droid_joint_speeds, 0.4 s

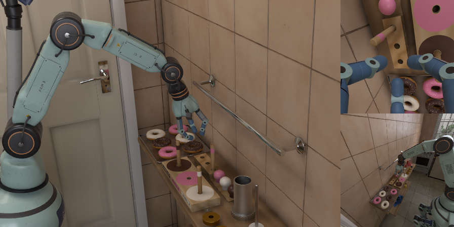R joints 0 14 100 1 39 -148, 533 5 172, 29 2 -96, -81 54 -23, 30, tips 0 -23 146, 20 12 147, -20 12 146. Torso joints 189. Base. Camera 233 -1442 903, 14 90 -40, 98 -18 -7

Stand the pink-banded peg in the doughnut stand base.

[0.07, 0.15, -0.25, 0.00, 0.05, 0.02, 0.79, 0.000, 0.000, 0.000, 0.000, 0.000, 0.000, 0.000, 0.000, 0.000, 0.000, 0.000, 0.000, 0.000]
